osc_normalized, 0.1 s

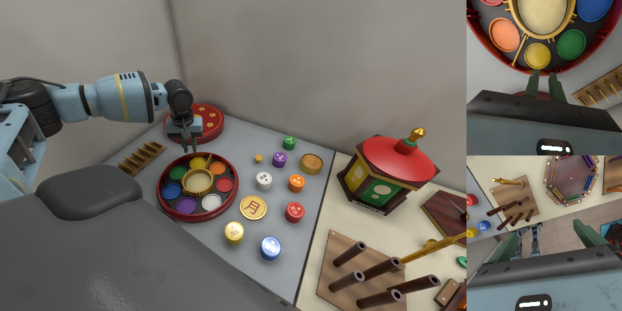R 389 -290 282, 1 1 -100, 0 -100 -1, 110. L 481 445 73, 1 1 -100, -61 79 0, 20. Base. Head 34 46. Camera 168 45 541, 57 39 -72, 56 -83 0

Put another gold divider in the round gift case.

[0.000, 0.000, 0.000, 0.000, 0.000, 0.000, -1.00, -0.027, 0.086, -0.001, -0.010, 0.006, 0.111, 0.64, 0.000, 0.000, 0.000, 0.000, 0.000]
